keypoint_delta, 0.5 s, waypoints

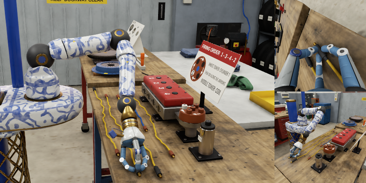R 14 604 985, 18 64 -75, -15 77 62, 13, tips 0 -15 144, 14 3 143, -14 3 143. Base. Camera 1437, 1 31 95, 100 -2 0

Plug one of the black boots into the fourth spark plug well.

R501440510496510508500490492t500506497i487498494m513498494 B500500500
